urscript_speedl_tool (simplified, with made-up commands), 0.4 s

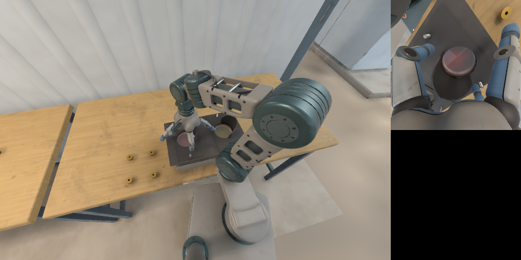R -33 543 350, 0 100 0, -24 0 97, 126, tips 0 -72 157, 118 0 144, 0 73 157, -116 0 145. Base. Head 7 55. Camera 685, 0 82 57, 100 0 0

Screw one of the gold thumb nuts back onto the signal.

speedl(in_tool([0.000, 0.000, -0.007, 0.00, 0.00, 0.00]), a=5)
rq_move(56)
set_thumb([0.000, 0.000, 0.000])
set_index([0.014, 0.000, -0.011])
set_middle([0.000, 0.000, 0.000])
set_ring([-0.005, 0.000, -0.007])
set_base([0.000, 0.000, 0.000])
set_head([0.00, 0.00])
